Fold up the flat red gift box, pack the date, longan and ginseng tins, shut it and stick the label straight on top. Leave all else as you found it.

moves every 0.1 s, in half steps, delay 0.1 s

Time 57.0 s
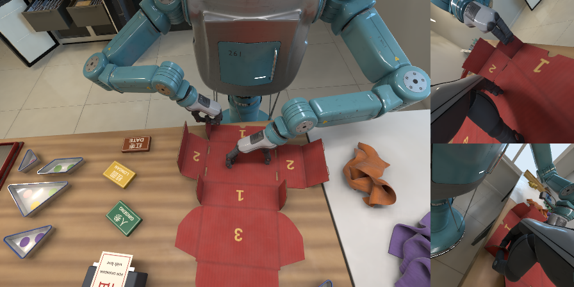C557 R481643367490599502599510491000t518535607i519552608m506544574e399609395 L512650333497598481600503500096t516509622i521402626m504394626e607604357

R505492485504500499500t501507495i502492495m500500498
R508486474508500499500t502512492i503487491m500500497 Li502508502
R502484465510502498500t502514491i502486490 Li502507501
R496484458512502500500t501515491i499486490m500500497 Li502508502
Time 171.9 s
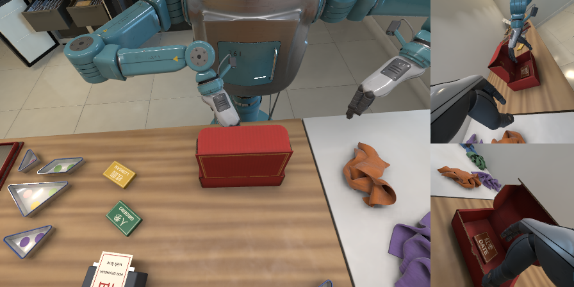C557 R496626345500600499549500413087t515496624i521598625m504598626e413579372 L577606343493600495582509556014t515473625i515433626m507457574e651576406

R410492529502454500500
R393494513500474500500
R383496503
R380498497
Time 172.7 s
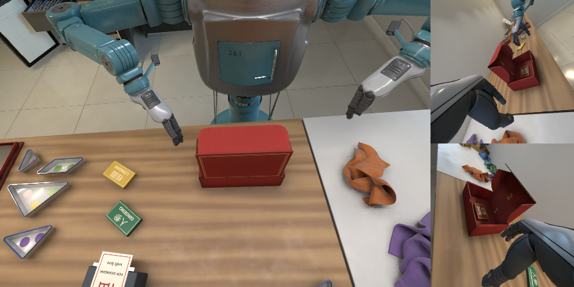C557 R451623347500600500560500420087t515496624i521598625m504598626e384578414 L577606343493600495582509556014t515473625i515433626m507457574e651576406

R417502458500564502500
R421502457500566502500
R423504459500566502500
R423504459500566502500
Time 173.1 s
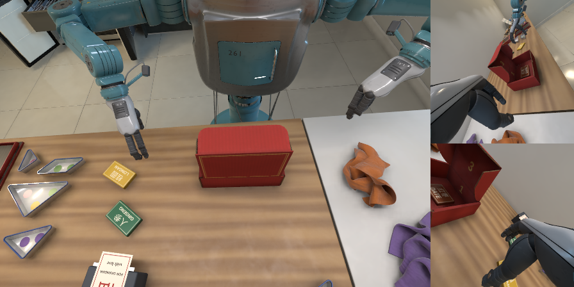C557 R431624337500600500512500401087t515496624i521598625m504598626e383579419 L577606343493600495582509556014t515473625i515433626m507457574e651576406

R425502457498566502500e503494481
R425502457498566500500
R428514460500562500500
R435534465500556502500
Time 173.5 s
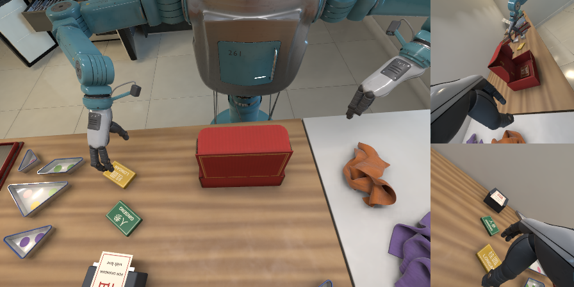C557 R417625329501600500470500405087t515496624i521598625m504598626e384578415 L577606343493600495582509556014t515473625i515433626m507457574e651576406

R457558477500538502500
R484574491
R498558498
hold
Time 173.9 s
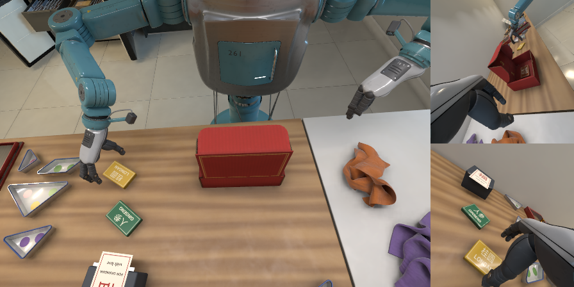C557 R410637325500600501449501414087t515496624i521598625m504598626e385581410 L577606343493600495582509556014t515473625i515433626m507457574e651576406

hold
hold
hold
hold
R500518502t501505500i500496500m500496500
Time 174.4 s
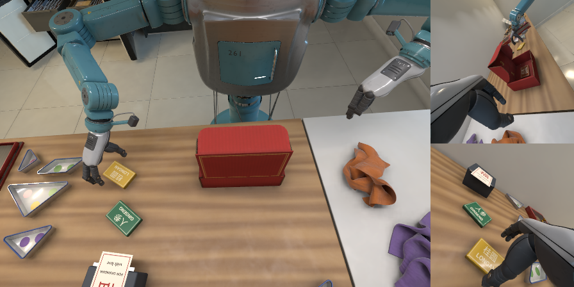C557 R410638325500600500450500414087t515496624i521598625m504598626e385582410 L577606343493600495582509556014t515473625i515433626m507457574e651576406

R501536504i500495500
R500544502t500505500m500495500
R500542500t500505500i500496500m500495500
R502534500t500505500i500496500m500495500
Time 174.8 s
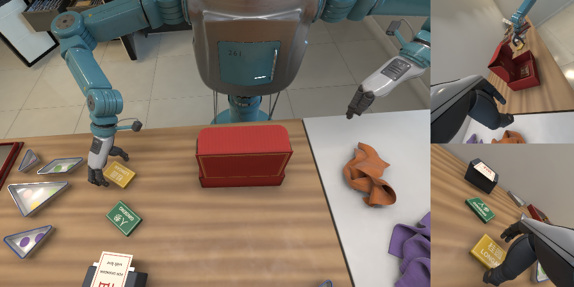C557 R410645326500600500450500414077t515501624i521593625m504594626e385584410 L577606343493600495582509556014t515473625i515433626m507457574e651576406

R500522502t500505500i500495500m500495500
R500510502t500505500i500495500m500495500
Rt500505500i500495500m500495500
Rt500505500i500495500m500495500
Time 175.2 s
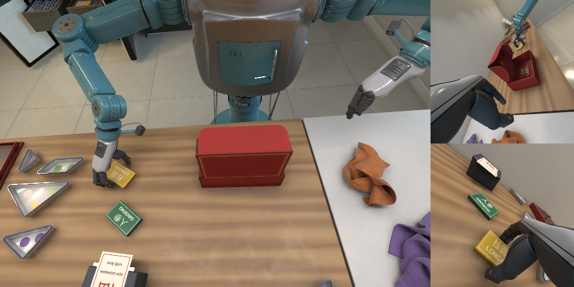C557 R410649326500600500450500414066t515507624i521588625m504588626e386586410 L577606343493600495582509556014t515473625i515433626m507457574e651576406

Rt500504500i500495500m500495500
Rt500504500i500495500m500495500
Rt500504500i500495500m500495500
Rt500499500i500495500m500495500
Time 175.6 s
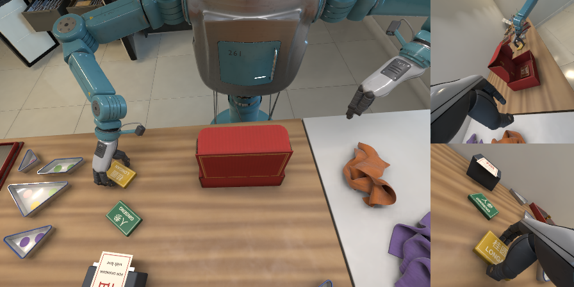C557 R410649326500600500450500414055t515511624i521581626m504581626e386586410 L577606343493600495582509556014t515473625i515433626m507457574e651576406

Rt500505500i500497500m500499500
Rt501516499i500492499m500496499
R500498500t502527496i499487498m500494498
R500488498t502528495i499485498m500492498
R500474498t502528494i499482497m500489497e498486500
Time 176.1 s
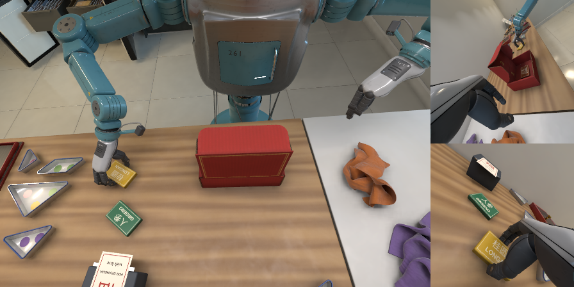C557 R410649326500600500450500414053t515513625i521580625m504581626e386586410 L577606343493600495582509556014t515473625i515433626m507457574e651576406

R500452500m500489498e496476503
R500430502t501527495e496480509
R500416500e497478507 L500500500
R500416500
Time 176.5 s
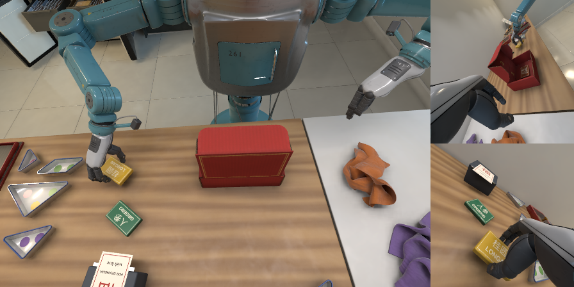C557 R410640326500600500450500414052t516513624i521580625m504580625e385582411 L577606343493600495582509556014t515473625i515433626m507457574e651577406

R500444500
hold
R500498500
hold
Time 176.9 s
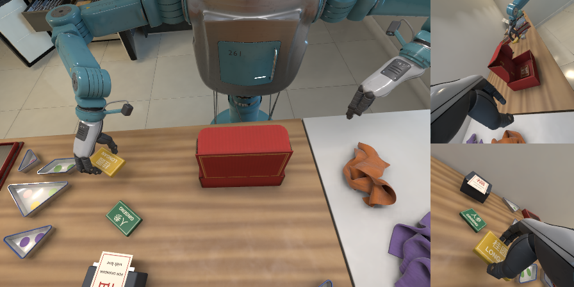C557 R410628326500600500450500414052t515513625i521580625m504580625e385579411 L577606343493600495582509556014t515473625i515433626m507457574e651576406

R507500503500496500500
R531496517500474500500
R561494532500448500500
R577492541498434500500
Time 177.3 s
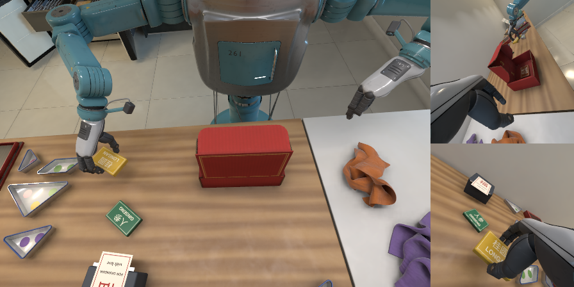C557 R412628327500600500456500410052t515513625i521580625m504580625e385579412 L577606343493600495582509556014t515473625i515433626m507457574e651576406

R579492543500432500500
R579490543500432500500
R581490542500432498500
R581490542502432498500
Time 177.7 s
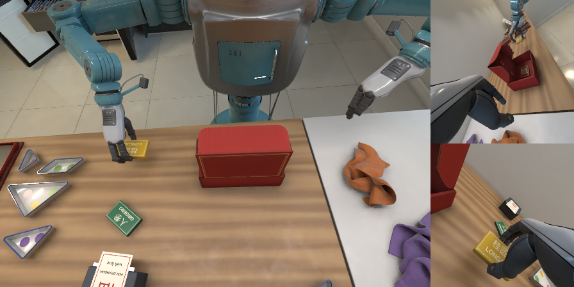C557 R429626336499600500504500400052t515513625i521580625m504580625e383579418 L577606343493600495582509556014t515473625i515433626m507457574e651576406

R581492542502432500500
R587492541500432500500
R595492540500436498500e508494466
R605496530502452498500e516494440
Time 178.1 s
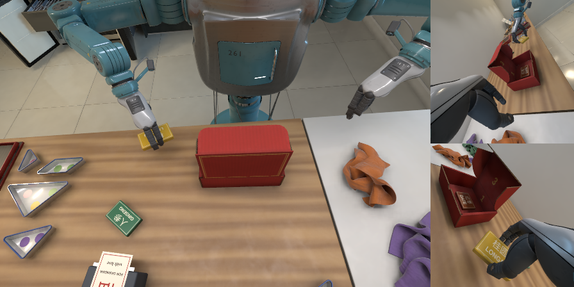C557 R446624345499600499551500414052t515513625i521580625m504580625e383579418 L577606343493600495582509556014t515473625i515433626m507457574e651576406

R615498518502470500500e527496414
R622502510502486500500e540500397
R623504504500498500500e555500388
R619506495500514500500
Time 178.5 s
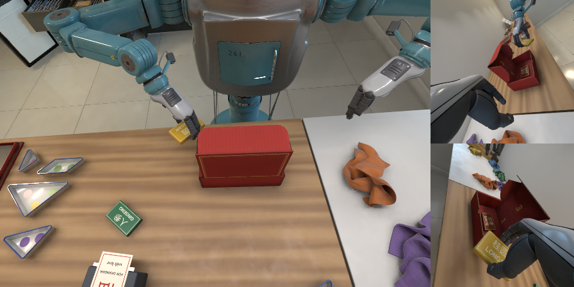C557 R470624350499600500571501430052t515513625i521580625m504580625e389578401 L577606343493600495582509556014t515473625i515433626m507457574e651577406

R613506482500530498500
R592508469500548498500
R570508461500560498500
R553508456498566498500
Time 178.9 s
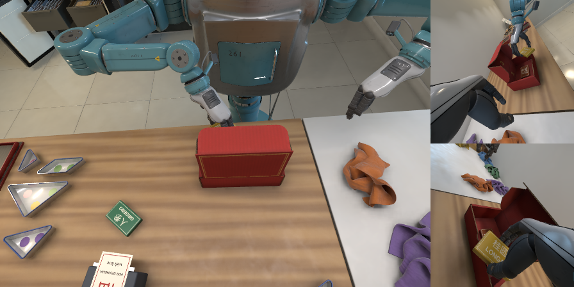C557 R493625346499600501556501417052t515513625i521580625m504580625e407579377 L577606343493600495582509556014t515473625i515433626m507457574e651577406

R545512455498568500500e597502440
R537532457500560500500t500527494i500482497e587512456
R530552462500546500500e570528471
R515568473500526500500e540538487
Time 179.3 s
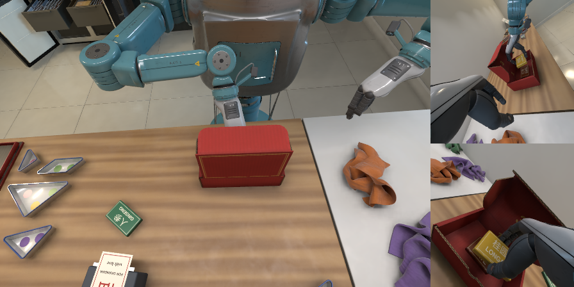C557 R503629337500600500512500401052t515513624i521580625m504580625e427580364 L577606343493600495582509556014t515473625i515433626m507457574e651577406

R505570485e514540497
R501556494e502532502
R500538498e498520502
R500520498
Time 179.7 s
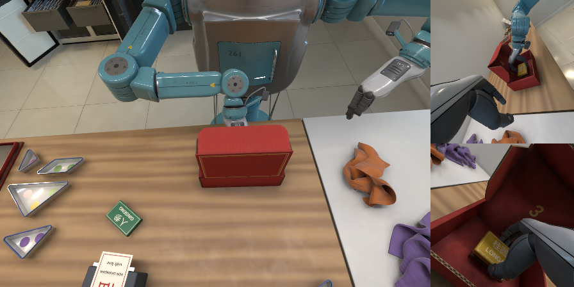C557 R506643333500600501501501400052t514513624i521580625m504581625e432588363 L577606343493600495582509556014t515473625i515433626m507457574e651577406

hold
R498502500
Rt503528495
Rt502521497i500487498m500492498
Rt501507500i500496500m500497500
R500500500t500499500i500501500m500501500
Rt500499500
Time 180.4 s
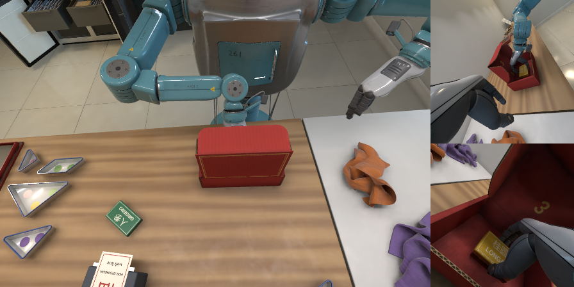C557 R506645333500600500501500400053t514512624i522580625m504581626e432589363 L577606343493600495582509556014t515473625i515433626m507457574e651577406

Rt500499500i500502500m500502500
Rt500498500i500502500m500502500
Rt500494500i500506500m500506500
Rt501490500i500511500m500510500
Rt501487500i500514500m500515500
Rt501490500m500511500
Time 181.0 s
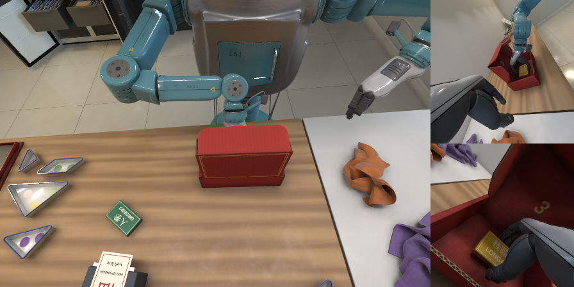C557 R506645333500600500501501400071t514504624i522590626m504590626e432589363 L577606343493600495582509556014t515473625i515433626m507457574e651577406

hold
hold
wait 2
R500494500
R498472502
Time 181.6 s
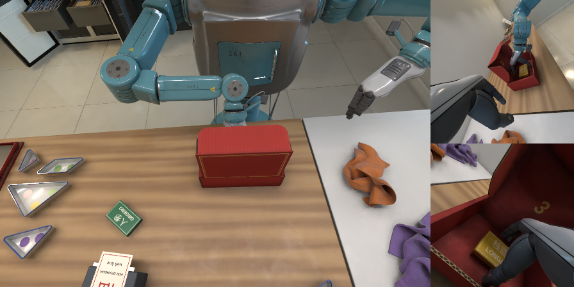C557 R506645333500600501501501400087t515495624i522598625m504598626e432589363 L577606343493600495582509556014t515473625i515433626m507457574e651577406

R497446505498498500500
R493424518500488500500
R485416529500476500500e459448511
R470438538500458500500e432458529
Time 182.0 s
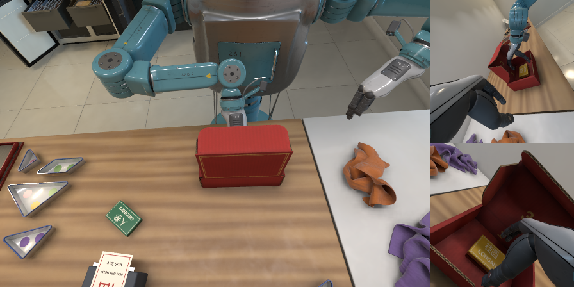C557 R504632335500600500507500400087t515495624i522598625m504598626e430584363 L577606343493600495582509556014t515473625i515433626m507457574e651577406

R459468544500442500500e411480547
R453488545502434500500e403494560
R449492544502434500500e405496570
R430492539500440500500e400494589
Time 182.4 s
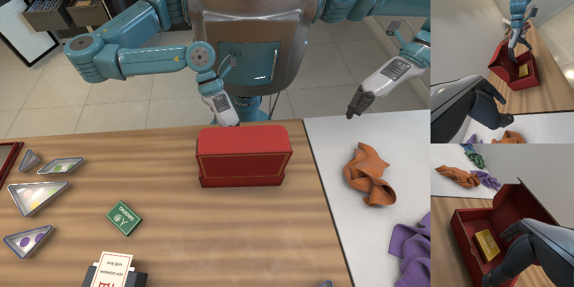C557 R496626345500600500547500412087t515495624i522598625m504598626e413579372 L577606343493600495582509556014t515473625i515433626m507457574e651577406

R406490531500448500500
R389492518502470500500
R383496503502490500500
R381498491500502500500
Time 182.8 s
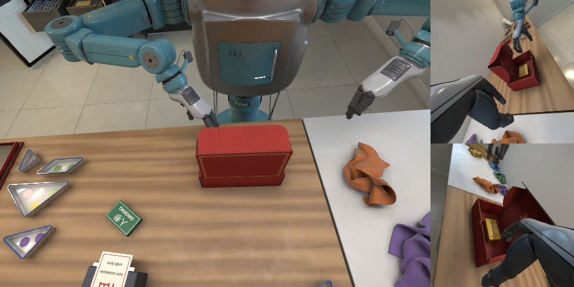C557 R473624350500600500571500430087t515495624i522598625m504598626e390578399 L577606343492600495582509556014t515473625i515433626m507457574e651577406

R383498481500510500500
R397498458502530502500
R414500430502548502500
R433502413500560502500
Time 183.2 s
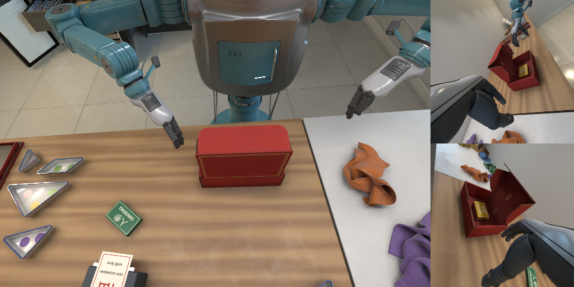C557 R453623344501600500560500420087t515495624i522598625m504598626e385578412 L577606343493600495582509556014t515473625i515433626m507457574e651577406

R444502406500566502500e513494459
R450502405498568502500e519492448
R450502405498568502500
R452502405498568502500
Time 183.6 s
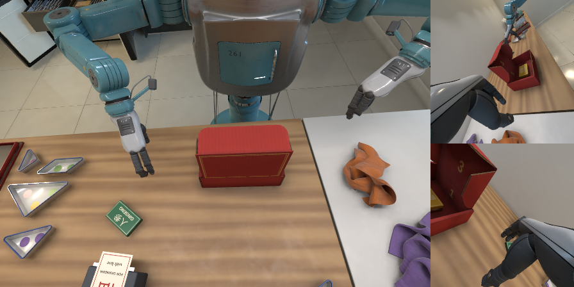C557 R440624324500600501517501401087t515495624i522598625m504598626e387577405 L577606343493600495582509556014t515473625i515433626m507457574e651577406

R452502403498570500500
R452502403498570500500
R452504405498568502500e553496425
R458518412498562502500e558500428
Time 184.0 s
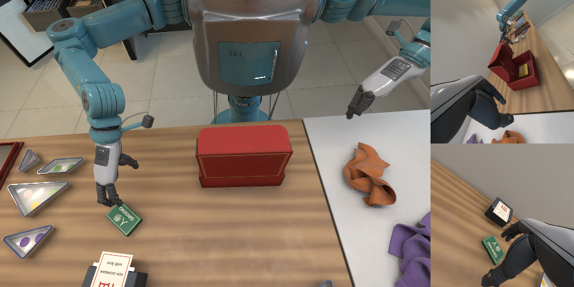C557 R429624304501600501467501405087t515495624i522598625m504598626e395578391 L577606343493600495582509556014t515473625i515433626m507457574e651577406

R464534425498552502500e558510437
R478562455498532502500e541526456
R492574481498514502500e519532482
R501554496
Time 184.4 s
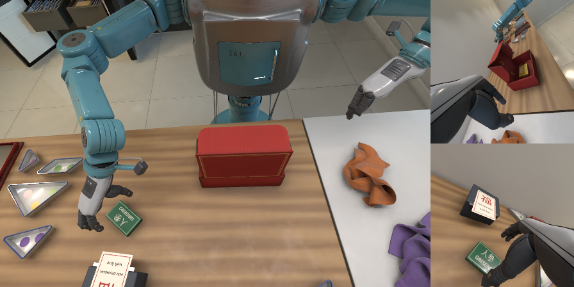C557 R423634292501600501440501420087t515496624i522598625m504598626e405580378 L577606343493600495582509556014t515473625i515433626m507457574e651577406

hold
hold
hold
R492518501500498500500t500503500i500497500m500498500
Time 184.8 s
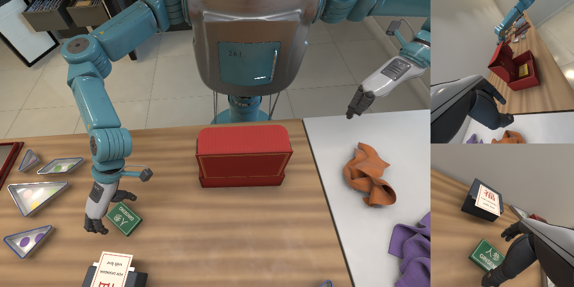C557 R423638291500600500440500420087t515496624i522598625m504598626e406583377 L577606343493600495582509556014t515473625i515433626m507457574e651577406

R486536503500496500500t500505500i500495500m500496500
R489546504
R496542501t500504500i500496500m500496500
R502532500t500504500i500495500m500496500
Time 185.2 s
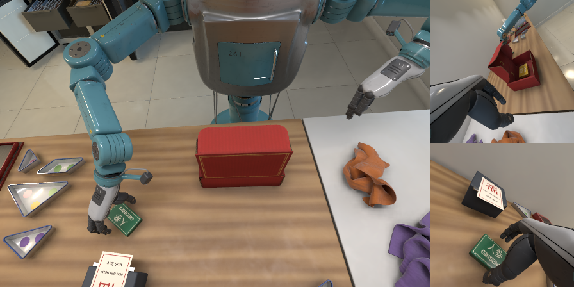C557 R421645292500600500441500419078t515500624i521593625m504595626e406586378 L577606343493600495582509556014t515473625i515433626m507457574e651577406

R502520500t500504500m500496500
R500510500t500504500i500495500m500495500
Rt500504500i500495500m500495500
R500500500t500504500i500495500m500495500
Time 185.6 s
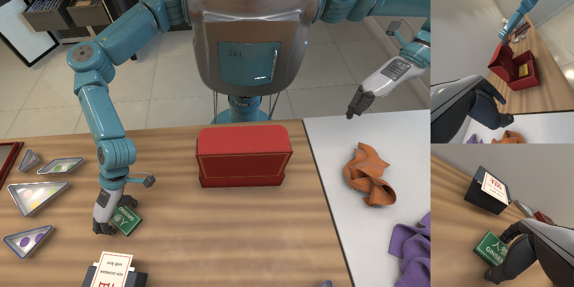C557 R421649292500600500441500419069t515504624i521587625m504590626e406588378 L577606343493600495582509556014t515473625i515433626m507457574e651577406

Rt500504500i500495500m500495500
Rt500504500i500495500m500495500
Rt500504500i500495500m500495500
Rt500504500i500495500m500495500
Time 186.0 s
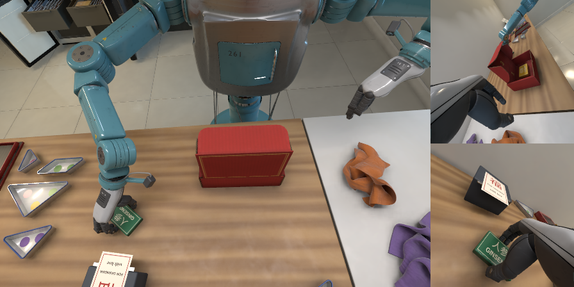C557 R421649292500600500441500419058t515509624i521581625m504584626e406588378 L577606343493600495582509556014t515473625i515433626m507457574e651577406

Rt500499500i499500500m500495500
Rt500499500m500494500
Rt500504500i500497500m500498500
Rt501516499i500490499m500497499
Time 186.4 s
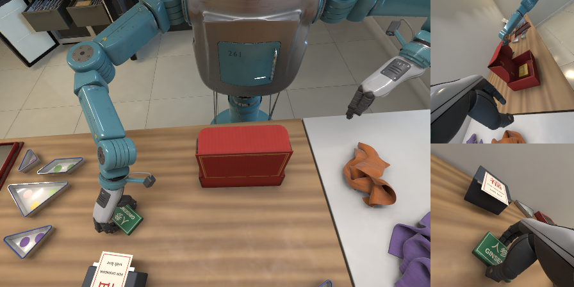C557 R421649292500600500441500419056t515508624i521580626m504579626e406588378 L577606343493600495582509556014t515473625i515433626m507457574e651577406

R500498500t501527497i500484498m500494498
R500488500t502528495i500483497m500492497
R500474500t502528495i500481497m500490498
R500450500m500489498
R500430500i499481496e494464501
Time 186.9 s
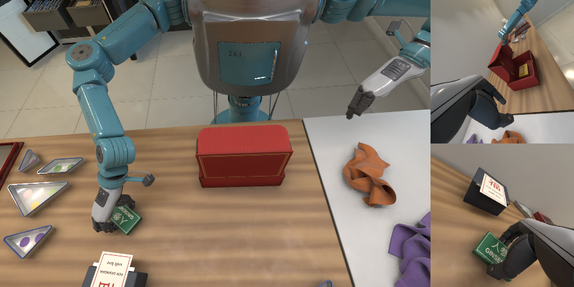C557 R421647292500600500441500419052t515512624i521579626m504579625e406587378 L577606343493600495582509556014t515473625i515433626m507457574e651577406

R502416500e494458503
R500416500e496462503
R500444500
hold
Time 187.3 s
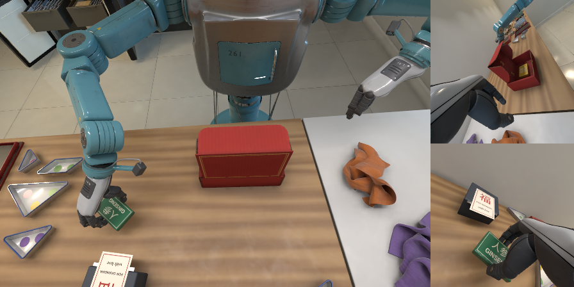C557 R421631292500600500441500419052t515511625i521578625m504579626e405580379 L577606343493600495582509556014t515473625i515433626m507457574e651577406

hold
hold
R523496538500472500500
R545492579500444500500
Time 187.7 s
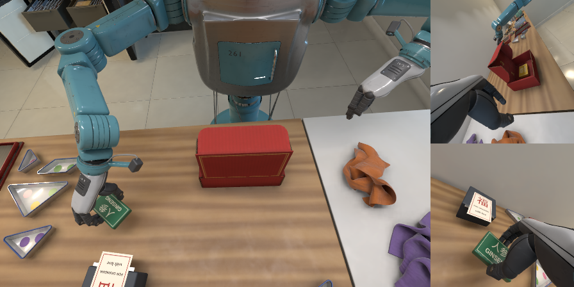C557 R421628292500600500441500419052t515511625i521578625m504578626e405579379 L577606343493600495582509556014t515473625i515433626m507457574e651577406

R552490598500432500500
R556492597500430500500
R558494597500430500500e456494573
R556492597502430498500e464492570
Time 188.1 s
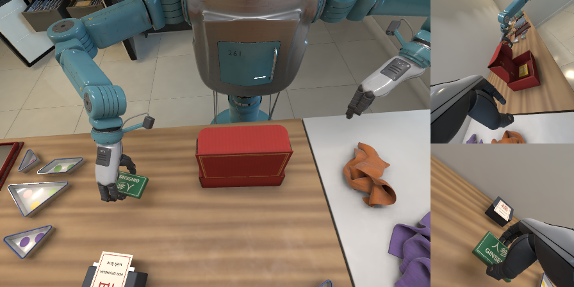C557 R431626310499600500482499402052t515511625i521578625m504578626e393579394 L577606343493600495582509556014t515473625i515433626m507457574e651577406

R554490598502430498500e471494564
R556492597502430500500e476498557
R558494597502430500500e481498550
R560492595502432498500
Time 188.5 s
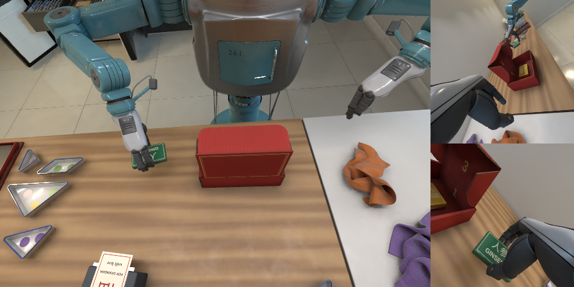C557 R443625330499600499532500405052t515511625i521578625m504578626e386578407 L577606343493600495582509556014t515473625i515433626m507457574e651576406

R576492584502442498500
R595496566502454500500
R613500538502472500500
R619504517e543496403
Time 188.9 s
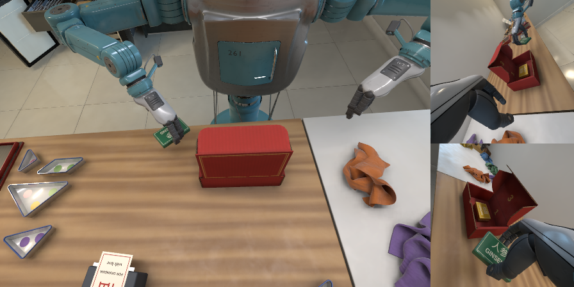C557 R462624349499600500570500428052t515511625i521578625m504578626e387578405 L577606343493600495582509556014t515473625i515433626m507457574e651576406

R623506504500502500500e559494388
R619506495500510500500e575498385
R604506479500532500500
R585508464500556498500
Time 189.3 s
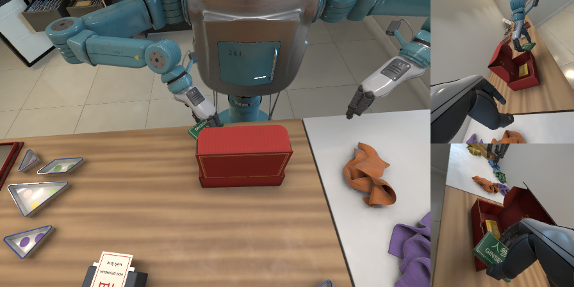C557 R484625349499600500569501427052t515511625i521578625m504578626e398577387 L577606343493600495582509556014t515473625i515433626m507457574e651577406

R567508457500566498500
R553510456500568498500
R546518453498568498500e597508444
R540530454498562500500e593512455
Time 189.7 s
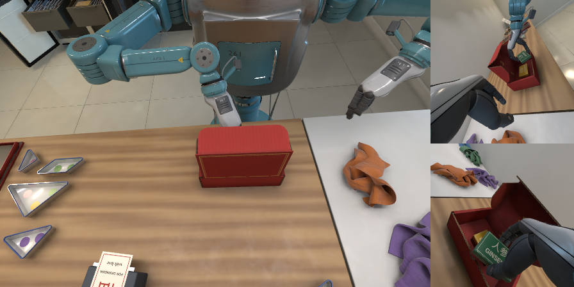C557 R500627341500600501531501405052t515511625i521578625m504578626e418579369 L577606343493600495582509556014t515473625i515433626m507457574e651577406

R526548465500540500500e562526474
R510562478500516500500e525536491
R500556488e504532501
R499538496e500522502
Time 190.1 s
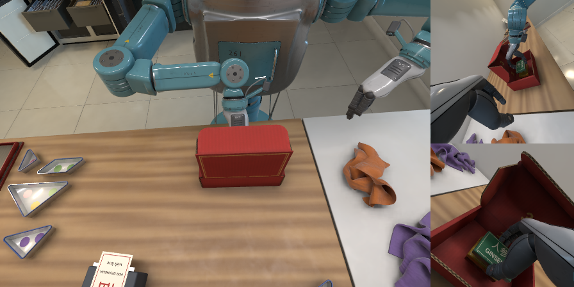C557 R506636334500600501501501400052t515511625i521578625m504578626e432584362 L577606343493600495582509556014t515473625i515433626m507457574e651577406

R500520500e498508500
Re498504500
hold
Rt501529495m501491498
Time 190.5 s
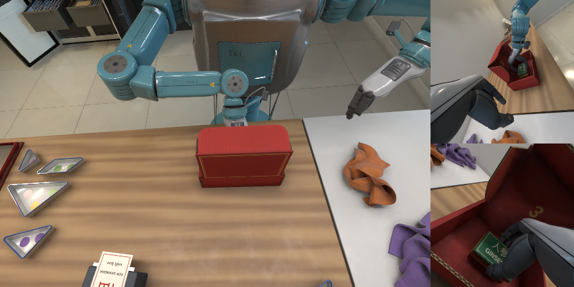C557 R506641333500600500501500400052t515511625i521578625m504578626e432586362 L577606343493600495582509556014t515473625i515433626m507457574e651577406

Rt500522497i500487498m501493498
Rt500507500i500495500m500498500
Rt500499500i500501500m499500500
Rt500499500i500501500m499501500
Rt500498500i500502500m500502500
Rt500498500i500502500m500503500
Rt500495500i500507500m500507500
